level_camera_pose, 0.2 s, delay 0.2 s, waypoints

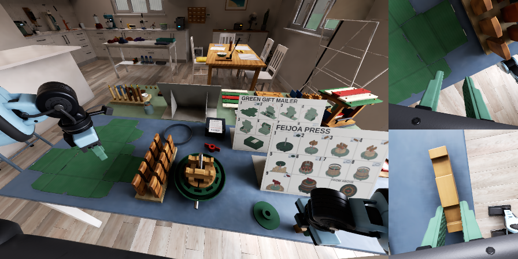R 386 555 103, 26 97 -1, -5 0 -100, 22. L -325 365 280, 1 100 1, 65 0 -76, 31. Base. Camera 585, 0 67 74, 100 0 0
R596639276526597499495500400022 L419591320501600501565500424031 B500500500

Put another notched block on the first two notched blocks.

R596635276526597499496500400009
